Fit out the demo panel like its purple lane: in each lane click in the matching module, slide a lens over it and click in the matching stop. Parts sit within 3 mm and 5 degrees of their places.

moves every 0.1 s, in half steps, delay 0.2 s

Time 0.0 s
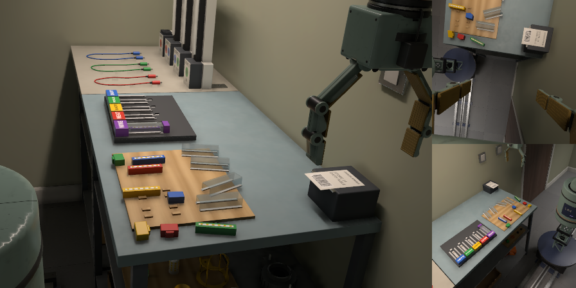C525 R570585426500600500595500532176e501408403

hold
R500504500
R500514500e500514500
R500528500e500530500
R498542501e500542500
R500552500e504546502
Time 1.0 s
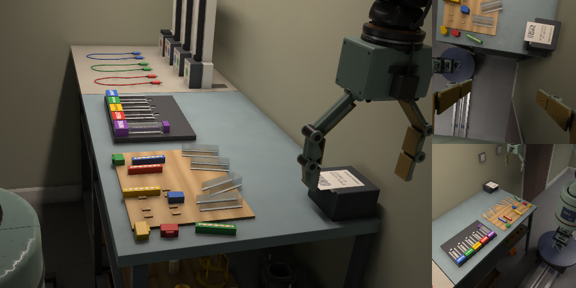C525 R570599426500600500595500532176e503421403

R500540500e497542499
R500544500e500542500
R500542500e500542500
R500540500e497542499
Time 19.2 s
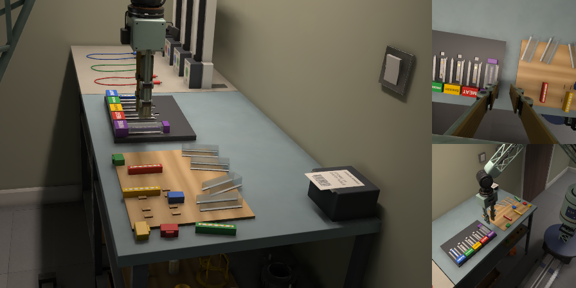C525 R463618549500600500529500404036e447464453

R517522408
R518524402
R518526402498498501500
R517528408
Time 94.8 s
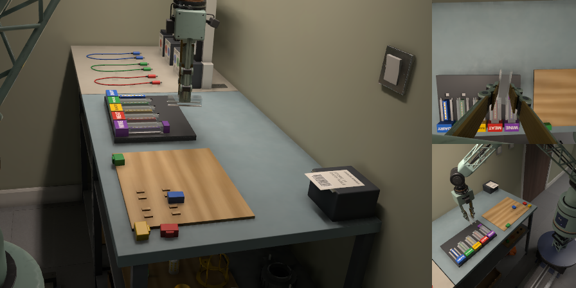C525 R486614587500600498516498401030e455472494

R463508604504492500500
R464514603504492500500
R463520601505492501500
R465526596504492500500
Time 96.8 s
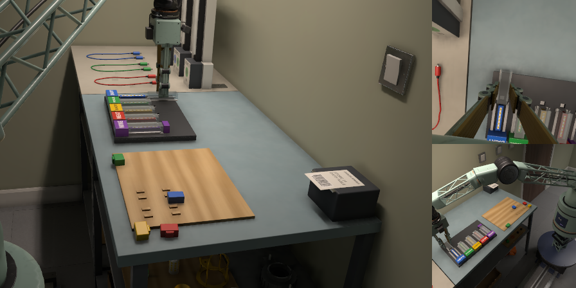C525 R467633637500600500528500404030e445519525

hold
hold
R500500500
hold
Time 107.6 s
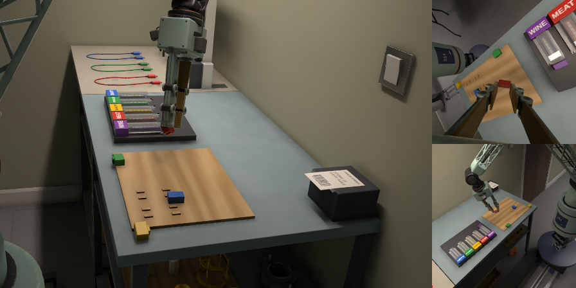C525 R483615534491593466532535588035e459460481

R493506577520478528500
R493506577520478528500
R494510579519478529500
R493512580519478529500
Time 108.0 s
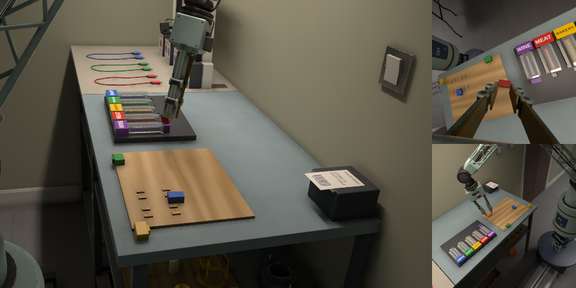C525 R482616550479594475510528595035e464467485

R493516580520478530500
R494518582520478530500
R495526584519480529500
R493534585519480529500
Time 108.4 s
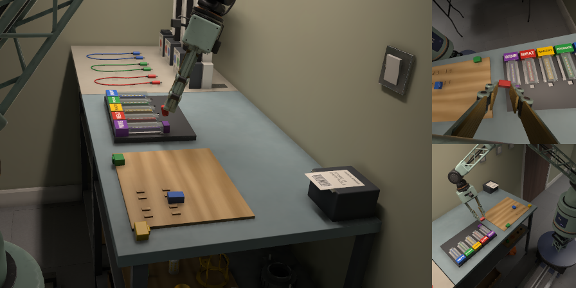C525 R481618567464591480488516598035e471479494

R492542576516484523500
R494548563512490516500
R495546540508496509500
R497540520
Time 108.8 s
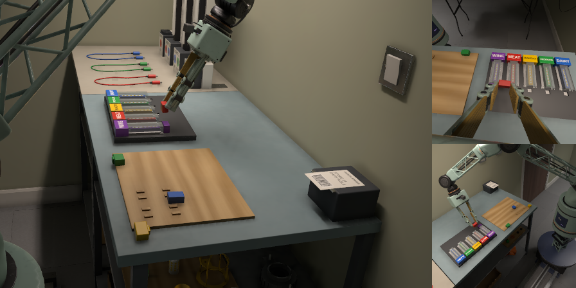C525 R480624584452586483473504596035e477498505

R499524505
hold
hold
hold
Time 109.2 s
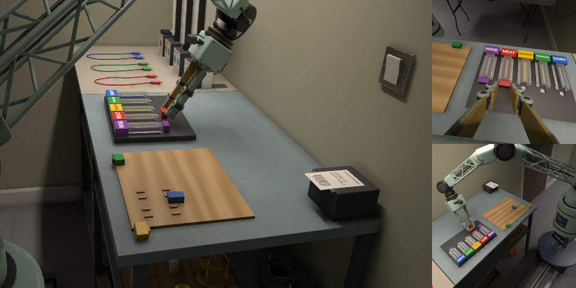C525 R479631588449585485472500596035e478503507

R495508499
R488512495
R489514497
R495510499
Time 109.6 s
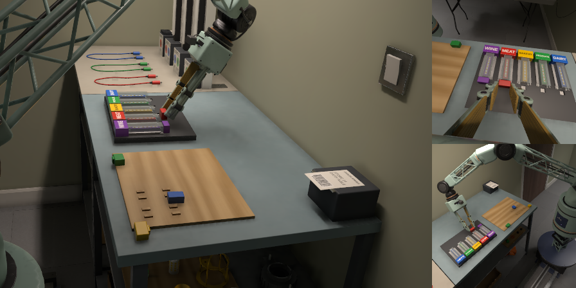C525 R478631587449585485472500596035e478502507

R500510500
R500510500
hold
hold
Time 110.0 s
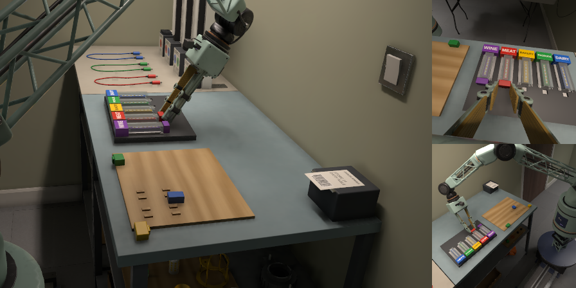C525 R478634587449585485472500596035e478503507

R499510498501500497500
R500518500
R500524500
R500530500500500496500
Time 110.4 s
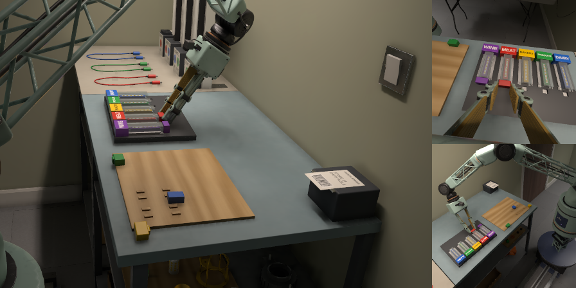C525 R477634587449585485472500596035e478503507

hold
R499526498
R499512498501500495500
R497500499501500497500
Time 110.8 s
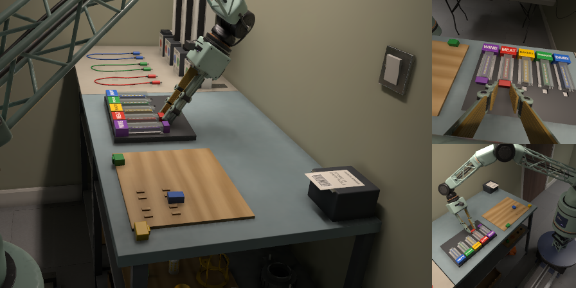C525 R478634587448584485472500596035e478504507

R499496498
hold
R499498498
R499500498
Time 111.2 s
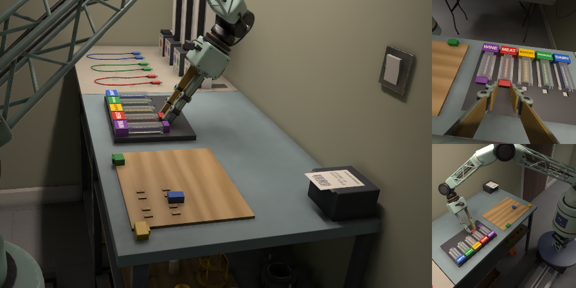C525 R478634587449585485472500596035e478503507

R499502498
hold
hold
R500500500
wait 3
R500500500500500500510
R499500498500500500506
hold
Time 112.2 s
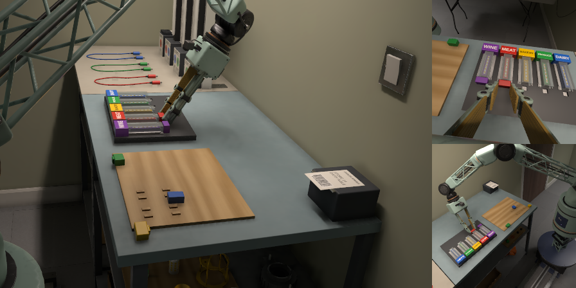C525 R478634587449585485472500596035e478503507

hold
R500500500500500500504
hold
hold
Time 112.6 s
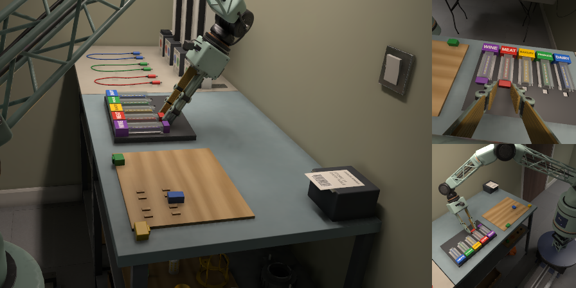C525 R477634587449585485472500596041e478503507

hold
R499494498
R499474494
R495452482498500501507
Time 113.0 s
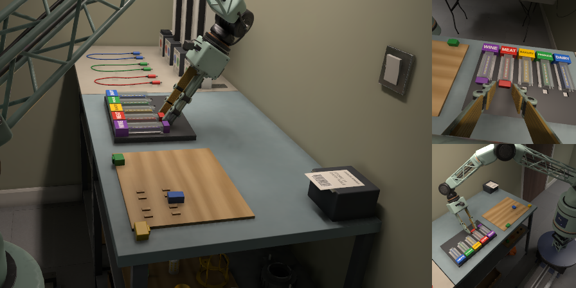C525 R477634587449585485472500596049e478502507

R489436460498500504500
R481434439498500508500
R476440417495498512500
R473452405495498515500
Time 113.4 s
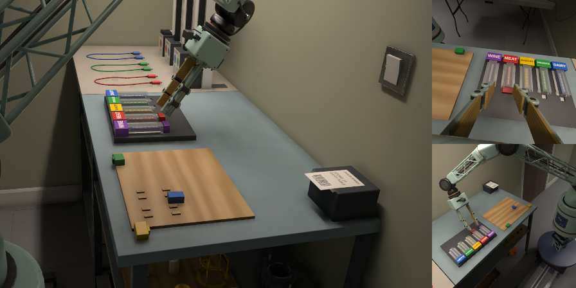C525 R475622579447583485472500596056e476491500

R469466398492496518500
R469476393492496518500
R468490396490496519500
R468496392490496519500
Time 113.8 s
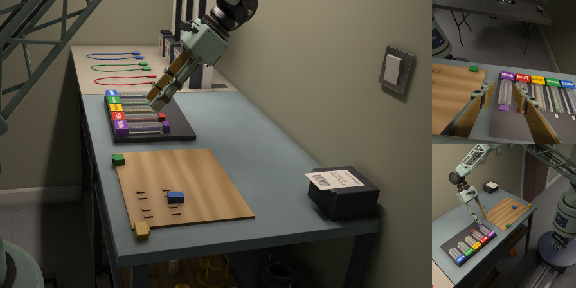C525 R468614559439577483472499596056e477478490

R469508393490496519500
R469518393490494519500
R471532401491494517500
R474548414492496514500
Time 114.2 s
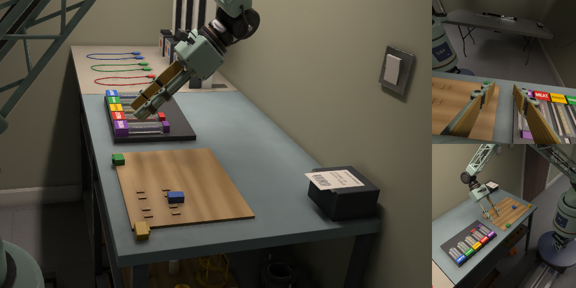C525 R461615536430568479470499596056e480473483

R479556431493496511500
R489556456
R493548479
R497534490
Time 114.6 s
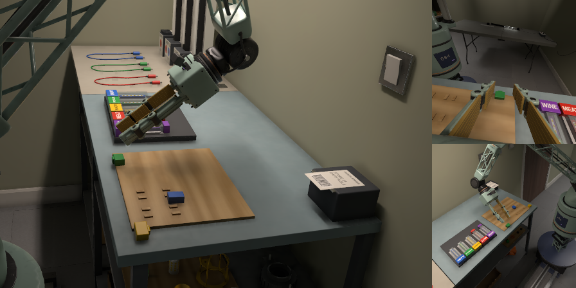C525 R457626522425561476469499595056e485477485

R501518497
hold
R500500500
hold
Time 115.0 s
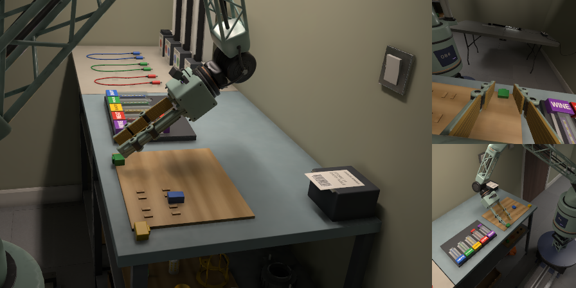C525 R457631521425561475468500595056e486480487

hold
R498516501500498500500
R497532502500496500500
R497536502500496500500
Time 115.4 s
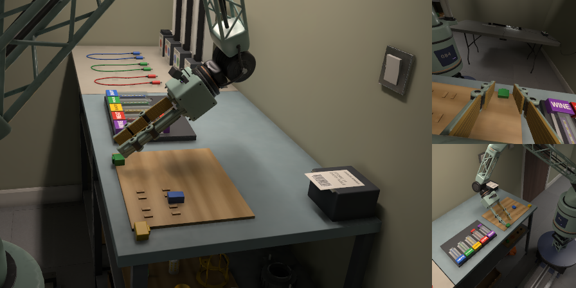C525 R456631520425562475468500595056e486481487

R500524500
R502514499
R501508502
hold
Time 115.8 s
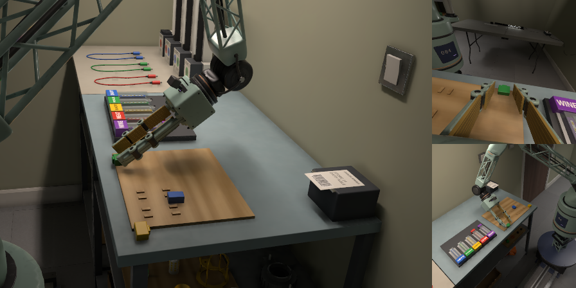C525 R456637521426561473466500594056e487485490

R500500500
R502500499500500500460
R500500500500500500460
R500500500500500500460
hold
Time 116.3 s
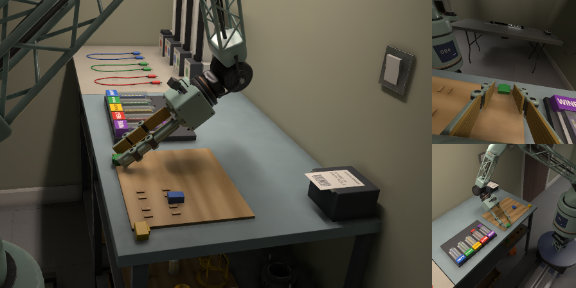C525 R456638521426561473466500594056e487485490

R500500500500500500460
R500500500500500500464
hold
hold
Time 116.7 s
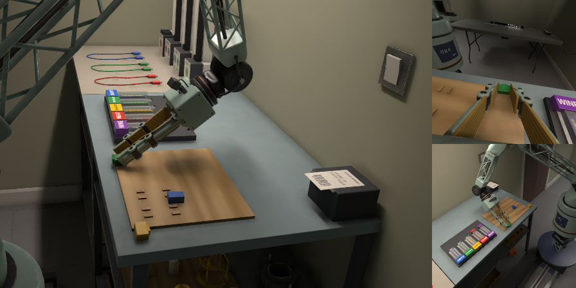C525 R456638521426561473466500594035e487485490

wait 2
R501488511496504498500
R505474520493508495500
R505468529486514492500
R504474532479520491500
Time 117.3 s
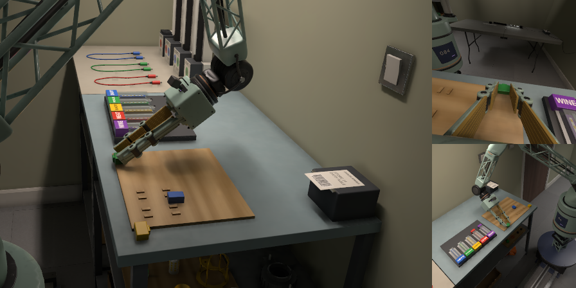C525 R457635523426562474469503595035e486484490

R506476535476524491500
R506478535474526492500
R506478535475528489500
R505482536475528489500
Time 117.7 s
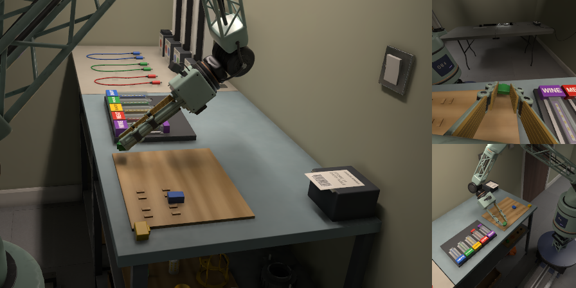C525 R458629530427563475485522597035e484482490

R505480534475526489500
R505482534475526489500
R505482534475526489500
R505484534475526489500
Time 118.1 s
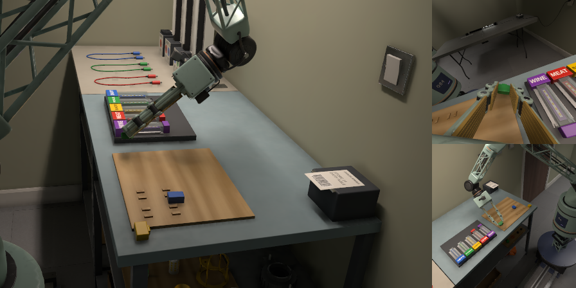C525 R459625537428565476506540591035e482481490

R505484534475526489500
R505484534475528489500
R507484533475528489500
R507484533475526489500
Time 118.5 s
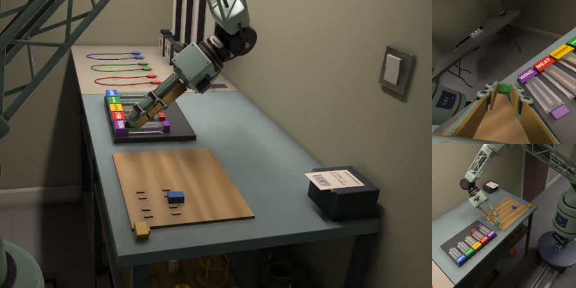C525 R460622545429567478527555579035e480481491

R505484534475526489500
R504484535475526489500
R505484534475526489500
R506486535475526489500
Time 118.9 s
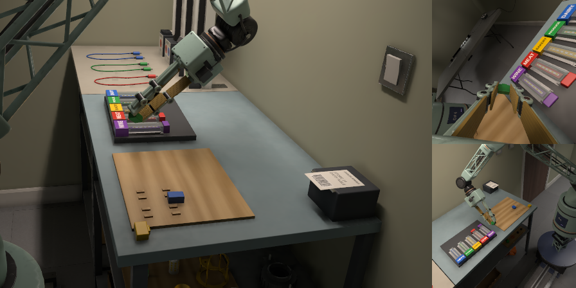C525 R462618552431569478546566560035e479482492

R506486535475526489500
R506486535475526489500
R504486532478524490500
R504488528483520494500
